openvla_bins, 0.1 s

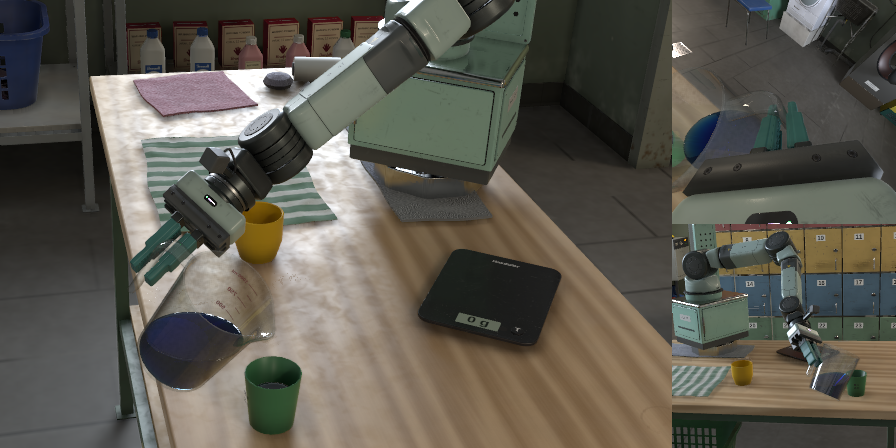R -226 52 1301, -67 67 -31, -73 -66 15, 13. Camera 829, 6 -88 -47

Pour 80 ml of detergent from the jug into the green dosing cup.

128 128 128 128 128 128 0
